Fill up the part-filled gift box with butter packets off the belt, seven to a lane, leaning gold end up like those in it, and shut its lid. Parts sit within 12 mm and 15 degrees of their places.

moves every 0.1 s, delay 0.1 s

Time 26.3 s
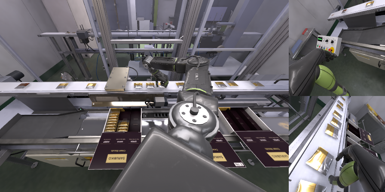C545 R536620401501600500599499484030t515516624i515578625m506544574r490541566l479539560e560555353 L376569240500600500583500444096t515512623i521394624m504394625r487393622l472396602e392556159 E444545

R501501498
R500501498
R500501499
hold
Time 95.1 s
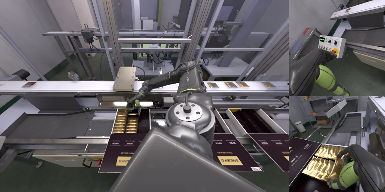C545 R481638350498571430400499502044t515507624i515589625m506543569r490541561l479540555e556561354 L376566240500600500583500444096t515512623i521394624m504394625r487393622l472396602e392555160 E444545

R500507499
R500504499t501503500i500497500
Rt500501500i500499500
Rt500499500i500501500
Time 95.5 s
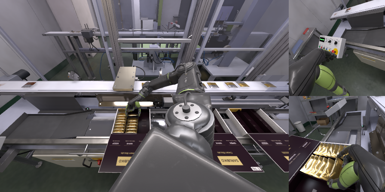C545 R481641350498571430400499502044t515507624i515589625m506543569r490541561l479540555e554562355 L376566240500600500583500444096t515512623i521394624m504394625r487393622l472396602e392555160 E444545

Rt500497500i500503500
Rt500495500i500505500
hold
Ri500501500m500500502r500500502l500500502
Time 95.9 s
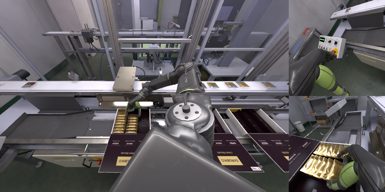C545 R481641350498571430400499502051t515503624i515593625m506543569r490541561l479540555e554562355 L376566240500600500583500444096t515512623i521394624m504394625r487393622l472396602e392555160 E444545

Rm500500504
Rm500500504r500500502
R501493499m500500503r500500502l500500502
R501486500502500500500r500500502
